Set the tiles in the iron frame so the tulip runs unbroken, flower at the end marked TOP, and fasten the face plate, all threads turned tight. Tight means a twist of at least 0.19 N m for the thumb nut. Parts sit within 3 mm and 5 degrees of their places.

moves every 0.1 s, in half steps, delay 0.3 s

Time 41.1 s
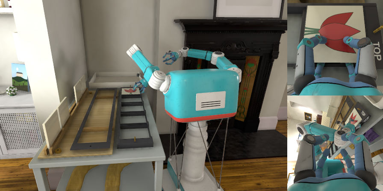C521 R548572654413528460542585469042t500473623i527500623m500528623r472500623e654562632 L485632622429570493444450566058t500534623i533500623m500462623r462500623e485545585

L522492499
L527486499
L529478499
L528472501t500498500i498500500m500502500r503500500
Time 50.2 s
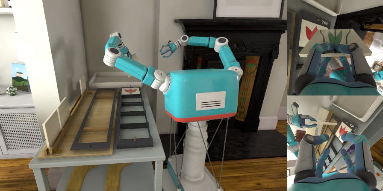C521 R540555649415552498551582474042t500473623i527500623m500528623r472500623e653534620 L472565626540583539524449583010t500510621i511500622m500486623r487500623e452545533

R463510499506508496500 L571474553535526496500i464498464m498540459r540498460e518496554
R471514501 L549478537526518496500t499475482i464498465m498540459r540498460
R485512500 L524486519514508497500t499475482i464498465m498540459r540498460
R495502498500500500500 Lt499475482i464498465m498540459r540498460
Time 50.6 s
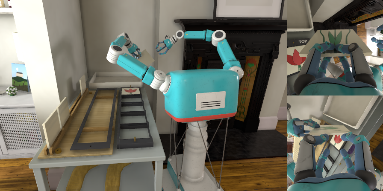C521 R531550648421559517555580475042t500473623i527500623m500528623r472500623e641521607 L492559642556568547540428556010t500510621i511500622m500486623r487500623e456542543

Lt499475482i464498465m498540459r540498460
Lt499475482i464498465m498540459r540498460
Lt499475482i464498465m498540459r540498460
L500494496503500497500t499475482i464498465m498540459r540498460 B498500505
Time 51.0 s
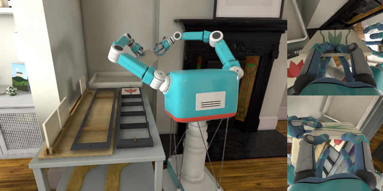C521 R528552649422560518555580475042t500473623i527500623m500528623r472500623e636522607 L497558646559564549543423548011t500510621i511500622m500486623r487500623e457542548

Li464498465m498540458r540498459 B494500513
Lt499476482i464498465m498540458r540498459 B491500523
R500496491 Lt499476482i464498465m498540458r540498459 B487500532
L500496496t499476482i464498465m498540458r540498459 B483501541
